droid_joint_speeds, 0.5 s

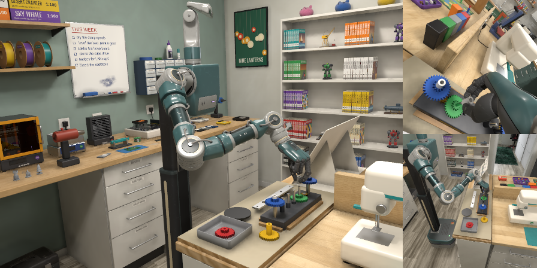R joints 40 29 -54 106 18 -87 59, 554 -57 128, -1 0 -100, 100 -9 -1, 8, tips 16 36 124, 23 60 125, 6 59 125, -10 42 57, -22 41 51. Torso joints 838. Base. Camera 990 -1192 550, -59 78 -20, 80 60 -5

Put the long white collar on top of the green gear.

[-0.01, -0.01, -0.01, -0.03, -0.02, 0.03, 0.00, 1.00, 0.000, 0.000, 0.000, 0.000, 0.000, 0.000, 0.000, 0.000, 0.000, 0.000, 0.000, 0.000, 0.000, 0.000, 0.000, 0.000, 0.000, 0.000, 0.000]
